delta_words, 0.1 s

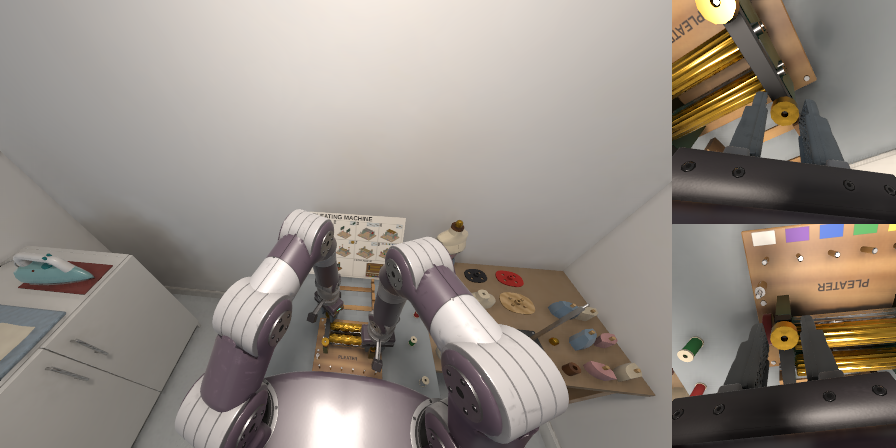R 124 805 253, -1 100 1, -100 -1 1, 34. L -25 807 364, -1 100 -1, -71 0 70, 34. Base. Camera 915, 0 69 72, 100 0 0

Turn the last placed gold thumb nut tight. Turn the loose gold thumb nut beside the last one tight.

R up 1 near 1 ccw 31 L near 1 ccw 31 B500500500
